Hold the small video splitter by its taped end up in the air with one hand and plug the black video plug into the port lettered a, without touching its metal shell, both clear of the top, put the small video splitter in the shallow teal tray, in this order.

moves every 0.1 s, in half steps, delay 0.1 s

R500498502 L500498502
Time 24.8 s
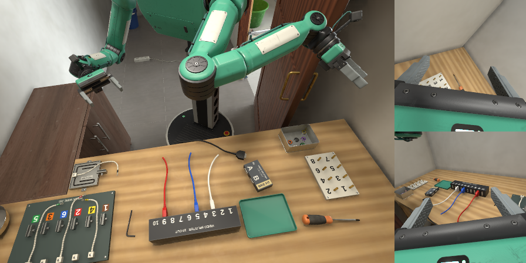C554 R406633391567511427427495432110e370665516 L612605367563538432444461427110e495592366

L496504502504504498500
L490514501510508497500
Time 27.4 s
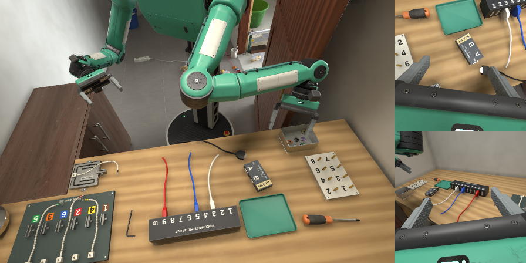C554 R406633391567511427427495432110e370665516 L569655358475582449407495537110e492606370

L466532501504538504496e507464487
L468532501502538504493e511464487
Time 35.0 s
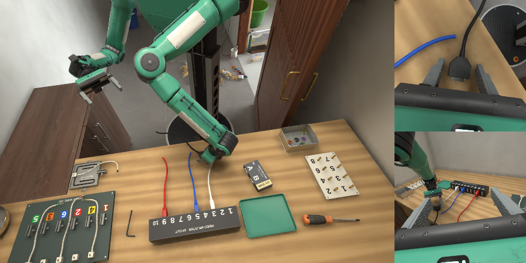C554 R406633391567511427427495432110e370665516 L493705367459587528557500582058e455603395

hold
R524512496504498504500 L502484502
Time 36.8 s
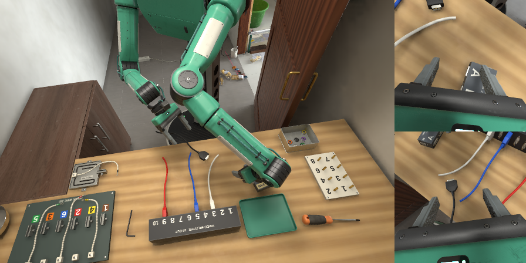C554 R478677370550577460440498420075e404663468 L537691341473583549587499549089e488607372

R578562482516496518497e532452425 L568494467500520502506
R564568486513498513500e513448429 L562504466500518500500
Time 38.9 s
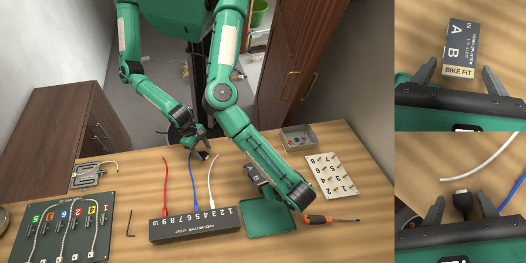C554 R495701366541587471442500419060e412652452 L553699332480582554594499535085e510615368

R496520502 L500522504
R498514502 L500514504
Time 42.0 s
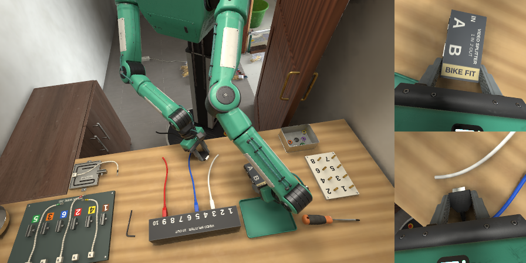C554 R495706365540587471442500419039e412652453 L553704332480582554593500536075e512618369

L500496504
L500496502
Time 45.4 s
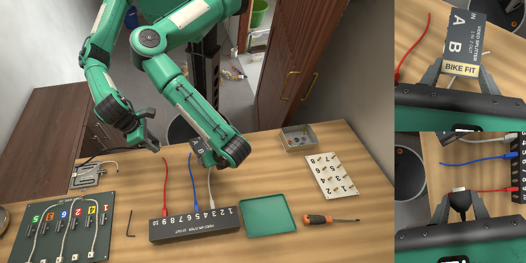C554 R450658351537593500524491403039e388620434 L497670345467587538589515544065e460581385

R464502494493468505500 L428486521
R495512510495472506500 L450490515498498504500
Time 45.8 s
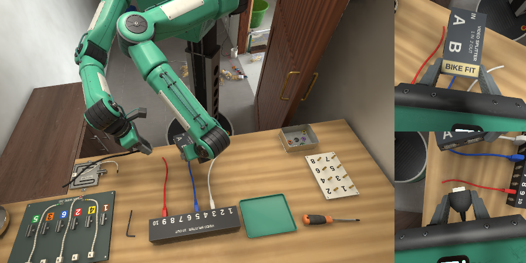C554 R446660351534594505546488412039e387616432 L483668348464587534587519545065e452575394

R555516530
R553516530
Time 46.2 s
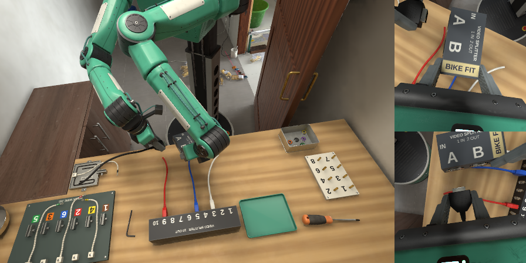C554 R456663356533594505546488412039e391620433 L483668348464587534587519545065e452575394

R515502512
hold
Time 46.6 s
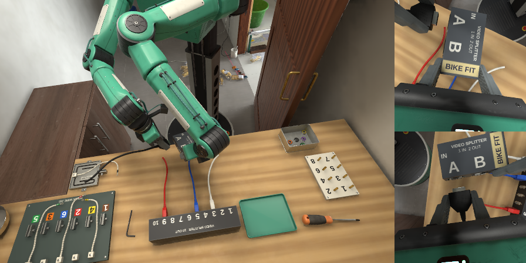C554 R458664357533594505546488412039e391621433 L483668348464587534587519545065e452575394

hold
hold
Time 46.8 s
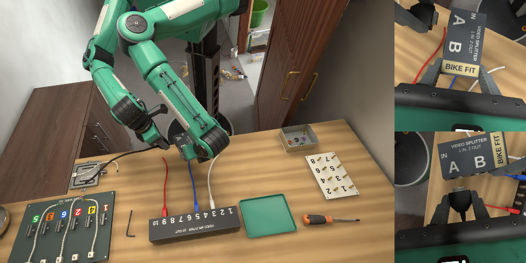C554 R458664357533594505546488412039e391621433 L483668348464587534587519545065e452575394

hold
R504500504
R507504507502500498500
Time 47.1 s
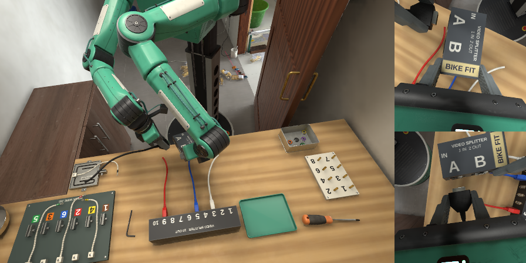C554 R458664357533594505546488412039e391621433 L483668348464587534587519545065e452575394

R509508509
R511508511502500498500
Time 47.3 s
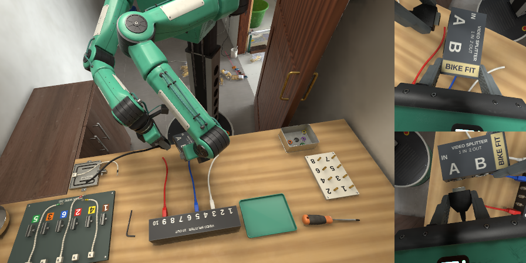C554 R459665357534594506546489412039e392622434 L483668348464587534587519545065e452575394

R509508511502500498500
R507504509
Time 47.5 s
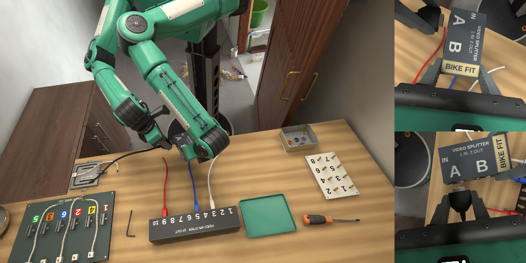C554 R461666358535594507546489412039e393623434 L483668348464587534587519545065e452575394

hold
hold
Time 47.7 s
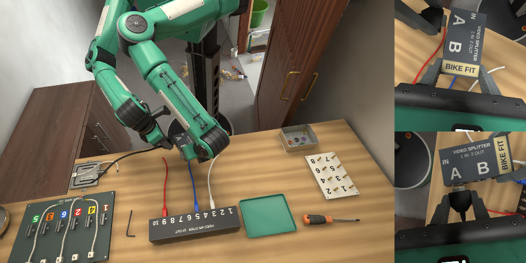C554 R461667358535593507546489412039e393623434 L483668348464587534587519545065e452575394

hold
R502500504500498498500
R503500506
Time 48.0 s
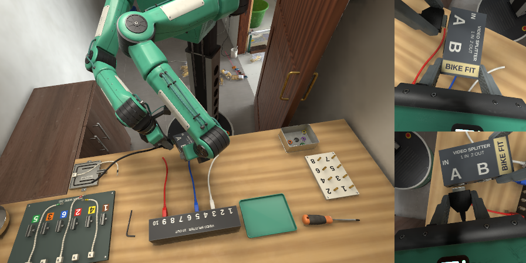C554 R461667358535593507546489412039e393623434 L483668348464587534587519545065e452575394

R505500507 L498496502
R505498507 L496496502500498500500
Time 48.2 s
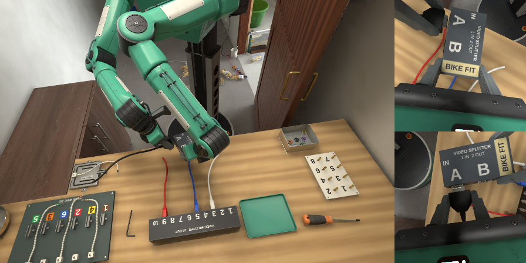C554 R462667359536593508547489412039e393623434 L483668348464587534587519545065e452575394

R507498507 L496494502500496500500
R507496509 L494494499502494502500
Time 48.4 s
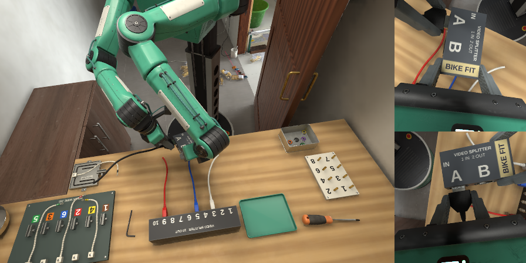C554 R462667359535593507547489412039e393623434 L483668348464587534587518545065e452575394

R507496509
R507498507500498498500
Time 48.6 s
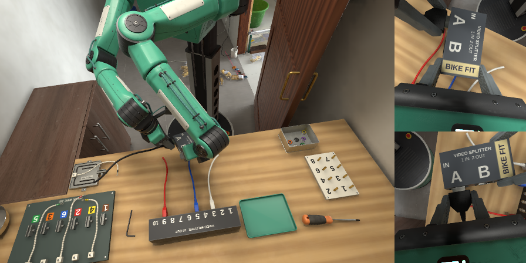C554 R462667359535593507546489412039e393623434 L483667348464586535587518545065e452575394

hold
hold
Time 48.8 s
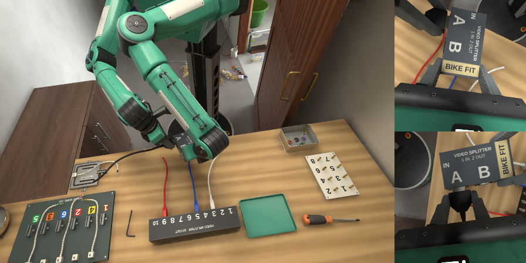C554 R462667359535593507547489412039e393623434 L483667348464587535588518545065e452575394

hold
R511498509 L490494499500492504500
R515496512 L488494499500490504500
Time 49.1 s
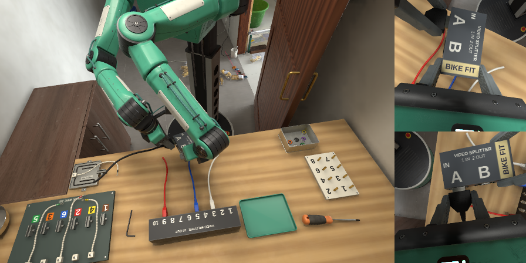C554 R462667359535593507547489412039e393623434 L483667348464587535587518545065e452575394

R519496514500500496500 L484494496500488504500
R521496514 L482492496
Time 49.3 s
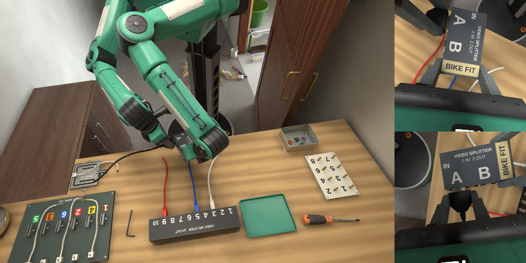C554 R463667359534594507547489412039e393623434 L483667348464586535587518546065e452575394

R523498514501502494500 L482492496499488506500
R523496512501502494500 L480494498499486506500
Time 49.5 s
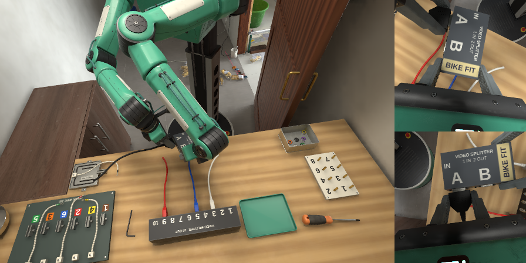C554 R463667360534594506546489412039e393624434 L483667347464587535587517546066e452575394

R525496513501502492500 L480494498
R525496511 L478494498501486508500
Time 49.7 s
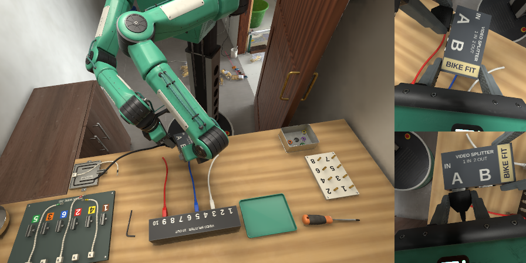C554 R463667360534594506545489411039e392624434 L483667347464587534587517547067e452575394

R525496511499502494500 L478496500501486508500
L478496500501486508500
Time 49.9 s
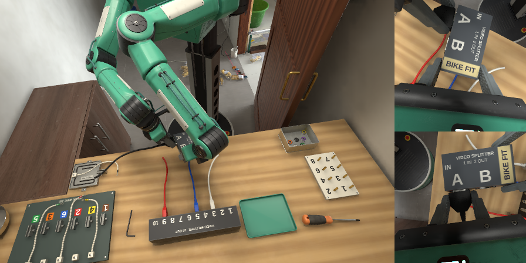C554 R464667361535594505543489410039e392625435 L482667347464587534586517547067e452575394

hold
R525496509501498492500
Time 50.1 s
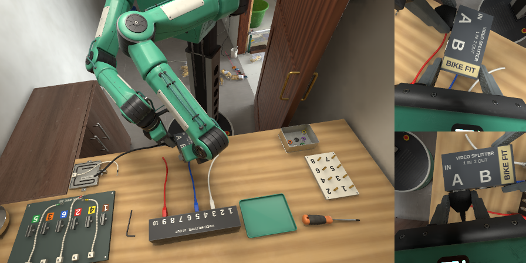C554 R464667361534594505543489410039e392625435 L482667347464587534586517548067e452575394

hold
hold
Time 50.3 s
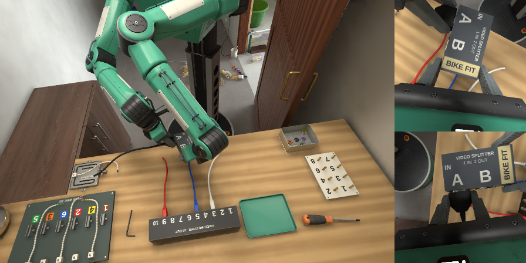C554 R464667361535594505543489410039e392625435 L482667347464587534586517548067e452575394

hold
hold
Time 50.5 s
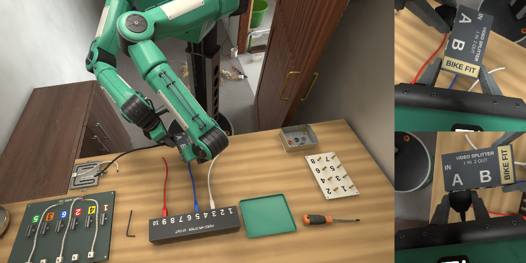C554 R464667361535594505542489410039e392625435 L482667347464587534586517548067e452575394

hold
R519498506 L484496502499490506500
R514498503501496494500 L487498505499494506500
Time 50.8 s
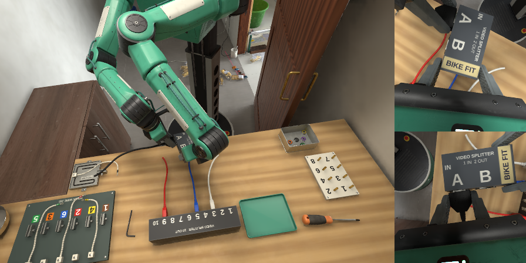C554 R464667361535594505543489410039e392625435 L482667347464587534586517547067e452575394

R508500501 L491498505499496506500
R504500498500496496500 L497498508500500504500e505498494
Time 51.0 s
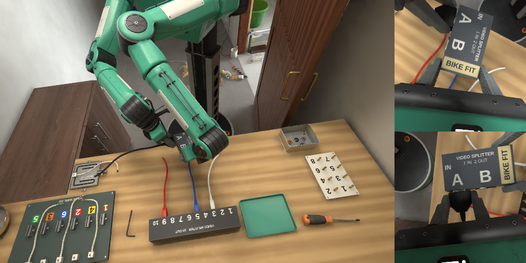C554 R464667361536593506543489411039e392625435 L482667347463587534586518548067e452575394

R502500498 L501500510500504502500e505498494
R498498498498498500500e508502499 L503500510500506502500
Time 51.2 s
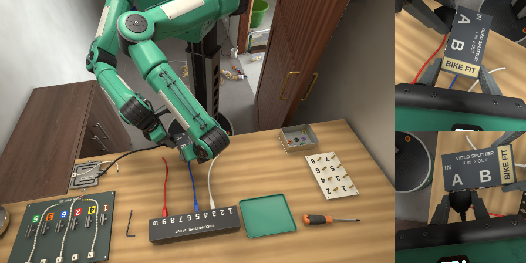C554 R464668360536593507545489411039e393624435 L483667347463587534586518547066e452574394

R496498498e504504498 L505500511500506500500
R496498498 L503498508500504500500
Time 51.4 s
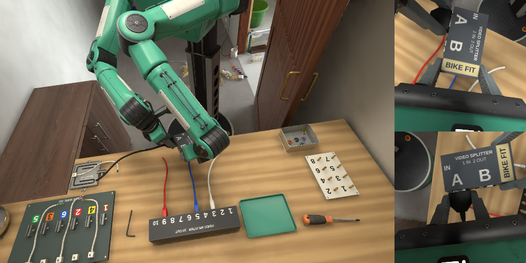C554 R464668360536593506545488412039e393625435 L483668348464587534587519545065e452575394

R494496499 L502496504
hold
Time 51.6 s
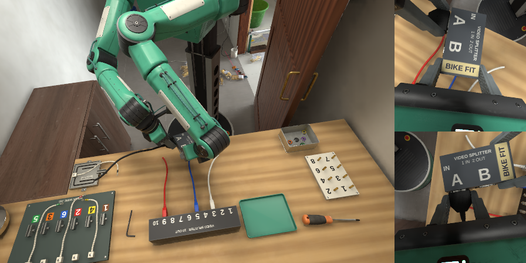C554 R463668360537593506545488412039e393625435 L483667348464587535587519545065e452575394

R496496502500502502500
hold
hold
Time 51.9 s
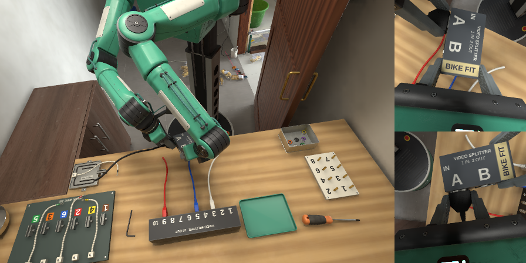C554 R463668360536593506545488411039e393625435 L483667348463586535587519545065e452575394

hold
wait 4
R498496504500500500521 L500496504
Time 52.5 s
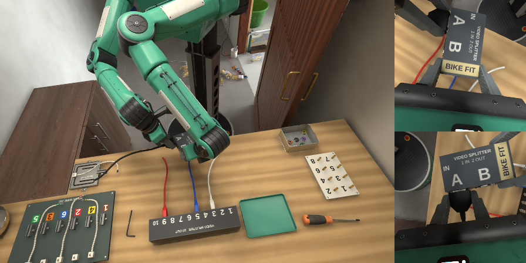C554 R463668360536593506545488411039e393625435 L483667348463586535587519545065e452575394

hold
R500498504 L498496502500500500500
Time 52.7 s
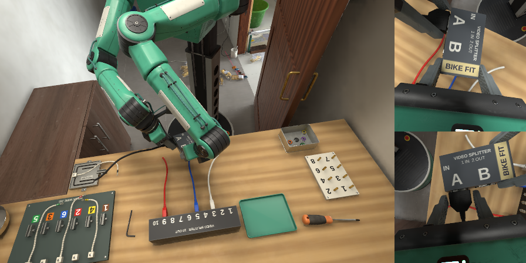C554 R463668360537593506545488411057e393625435 L483667348464587535588519544065e452575394

hold
R500498502
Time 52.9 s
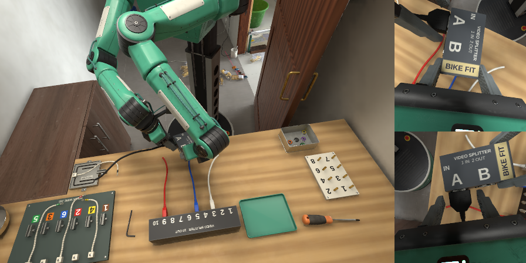C554 R463668360536593506545488411060e393625435 L483668348464587535588519545065e452575394

hold
hold
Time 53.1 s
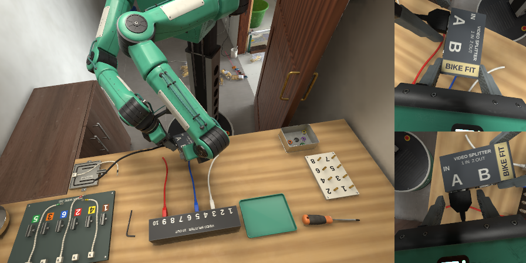C554 R463668360536593506545488411060e393625435 L483668348464587535588519545065e452575394

L500496504
hold
R498496504
R490484501
R480472498
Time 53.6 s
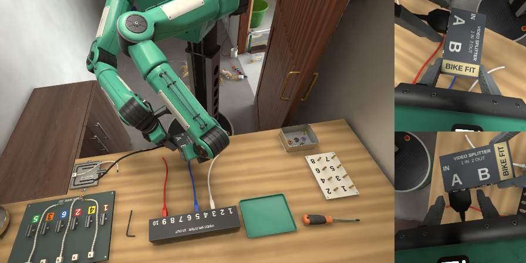C554 R463667360536593506545488411060e392624435 L483668348464587535588519545065e452575394

R470456495
R460448494 L504496500
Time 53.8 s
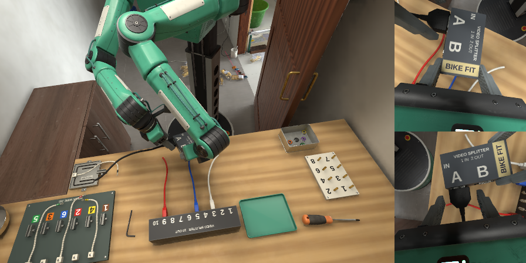C554 R461665359536593506545488411060e392623434 L483668348464587535588519545065e452575394

R442448496 L521498492502492500500
R426456500 L542500480504484500500
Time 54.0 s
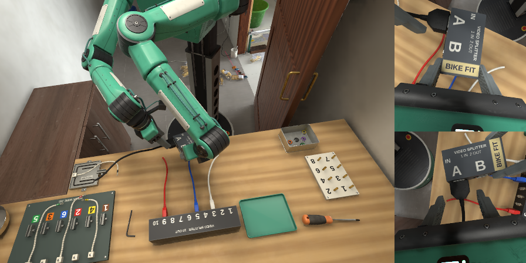C554 R458660358536593506545488411060e389621434 L483668348464587535588519545065e452575394

R417462502 L566502467506474501500e556508443
R417464504 L583504458506468499500e569512435
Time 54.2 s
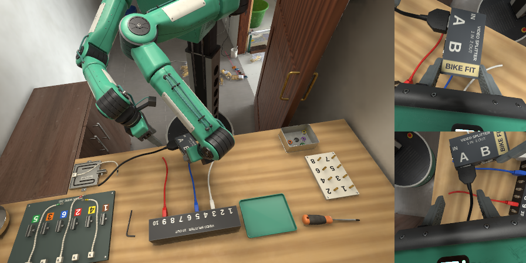C554 R448654358536593506545488411060e381617435 L489668345462586533584518551065e458576387

R433474503 L593506453508464499500e579514434
R453482505 L593506453508464501500e585518436
